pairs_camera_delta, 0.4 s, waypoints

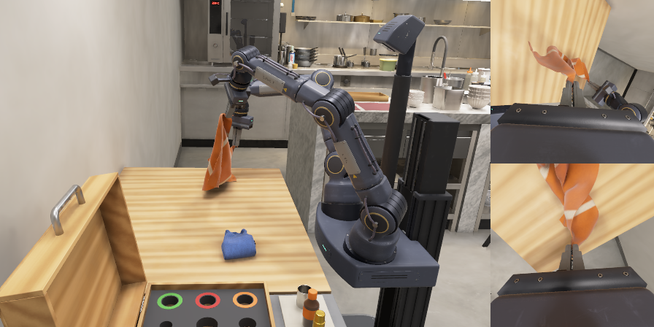R -39 -86 1697, -13 93 34, -92 -24 30, 2. L -56 -170 1388, -26 64 72, -24 -77 60, 2. Base. Camera 1485, 3 -94 -33

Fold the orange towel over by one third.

R: position x=-16 y=-112 z=-22 rotation rx=+2.7 ry=-15.8 rz=+4.5 grip=-2 | L: position x=+9 y=+10 z=-84 rotation rx=+21.4 ry=-4.5 rz=-24.3 grip=-2 | base forward=+0 left=+0 turn_left=+0.0
